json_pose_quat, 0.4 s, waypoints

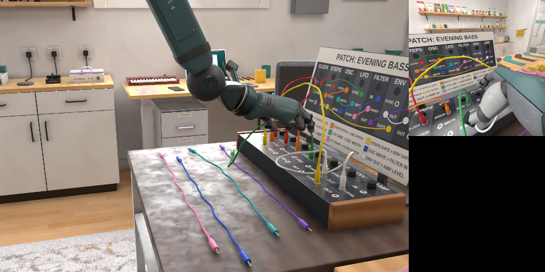R 689 -266 953, 71 21 -68, 38 -92 11, 48, tips 16 4 124, 15 90 125, 6 43 75. Camera -11 -821 1188, 61 75 -28, 77 -63 -1
{"arm": {"position": [0.689, -0.266, 0.953], "rotation": [0.028, -0.893, -0.199, -0.402], "gripper": 0.048, "thumb": [0.016, 0.004, 0.124], "index": [0.015, 0.090, 0.125], "middle": [0.006, 0.043, 0.075]}}

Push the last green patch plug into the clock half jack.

{"arm": {"position": [0.686, -0.213, 0.955], "rotation": [0.030, -0.906, -0.308, -0.290], "gripper": 0.049}}
